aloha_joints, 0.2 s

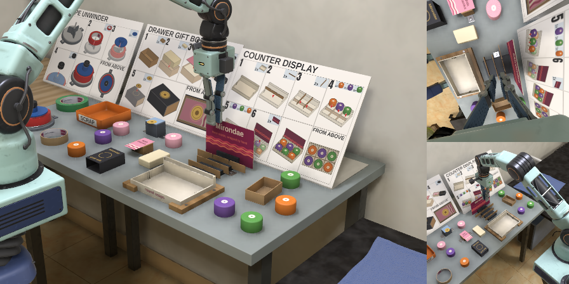R joints -17 47 -26 76 21 62 75, 625 10 153, 0 -1 -100, 100 5 0, 13. Torso joints 372. Base. Camera -462 -1049 739, 66 64 -40, 70 -71 0
[-0.293, 0.818, -0.455, 1.329, 0.368, 1.075, 1.307, 0.10, 0.372, 0.000, 0.000, 0.000]

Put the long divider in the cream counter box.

[-0.277, 0.868, -0.443, 1.293, 0.379, 1.061, 1.306, 0.10, 0.372, 0.000, 0.000, 0.000]
